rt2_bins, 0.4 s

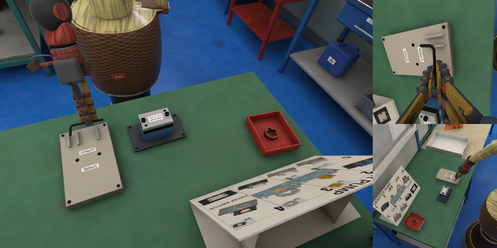R 520 -41 85, 38 8 -92, -91 -14 -39, 5. Base. Camera 953 166 619, -59 11 -80, 11 99 5

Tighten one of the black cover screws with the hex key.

0 135 166 155 127 167 79 255 128 128 128
